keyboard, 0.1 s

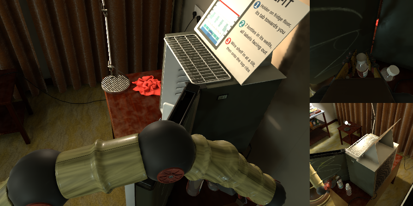R 205 791 496, -52 56 65, 78 0 62, 31. Base. Camera 1780, 3 69 72, 100 -5 0

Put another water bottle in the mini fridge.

> d5 r17 s2 e1 x11
